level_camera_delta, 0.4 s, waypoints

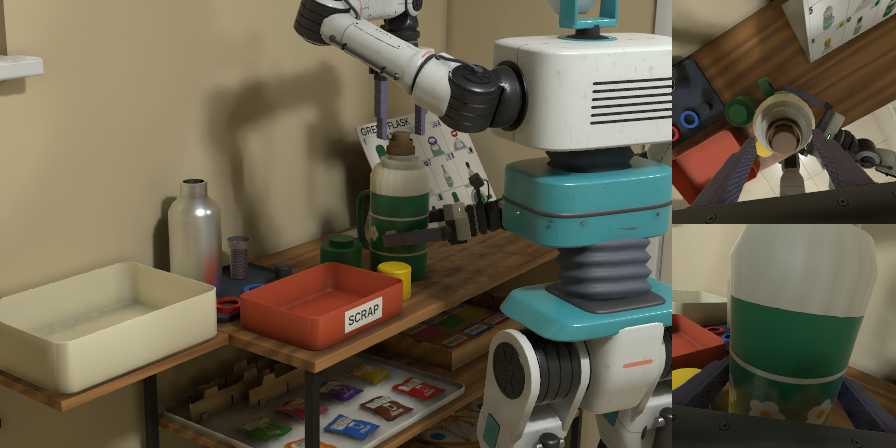R 114 631 2169, -98 18 6, 6 0 100, 123. L 134 417 2168, 1 100 -1, 87 0 49, 81. Base. Camera 725, 0 27 96, 100 0 0

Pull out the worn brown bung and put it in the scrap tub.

R500500500500500500490 L500505500501500500500 B500500500
